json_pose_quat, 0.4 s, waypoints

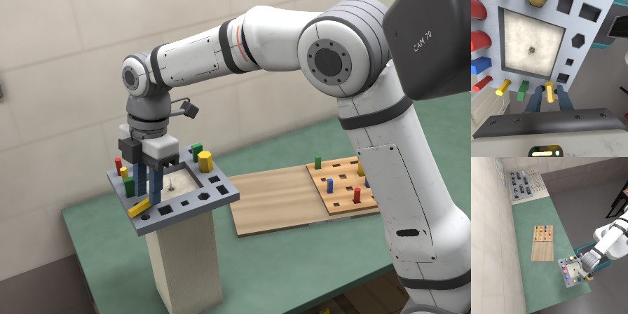R 542 229 1133, -5 20 -98, -97 -23 0, 30. Camera -229 483 1738, 72 -41 -56, -54 -84 -7
{"arm": {"position": [0.542, 0.229, 1.133], "rotation": [0.064, -0.782, 0.615, 0.080], "gripper": 0.030}}

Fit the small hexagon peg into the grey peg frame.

{"arm": {"position": [0.539, 0.244, 1.141], "rotation": [-0.089, -0.778, 0.614, -0.102]}}
